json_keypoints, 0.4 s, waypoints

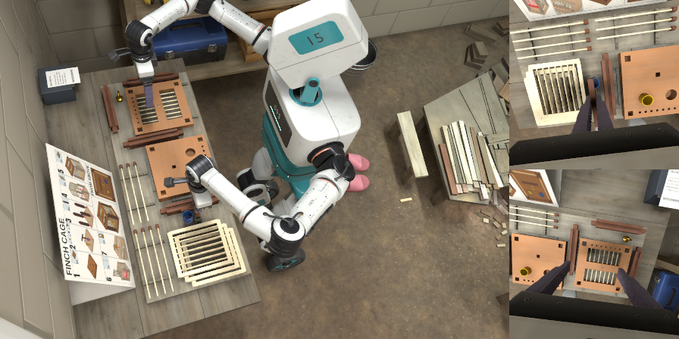R 504 -280 1065, 1 1 -100, 0 -100 -1, 114. L 440 149 980, 1 0 -100, 1 -100 0, 11. Base. Camera 612 706 2328, -26 -41 -87, -94 32 12
{"right": {"points": [502.3, -280.8, 1184.7, 503.6, -212.7, 1065.3, 504.2, -346.7, 1064.1]}, "left": {"points": [438.4, 149.3, 1100.2, 439.9, 133.1, 980.3, 439.6, 164.3, 980.1]}, "base": [0.0, 0.0, 0.000]}

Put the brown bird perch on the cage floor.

{"right": {"points": [584.0, -326.3, 1135.9, 584.3, -290.9, 1016.0, 585.2, -360.9, 1015.8]}, "left": {"points": [446.6, 102.8, 1128.9, 451.0, 94.3, 1008.9, 443.3, 112.8, 1009.0]}, "base": [-0.2, -0.1, 0.000]}
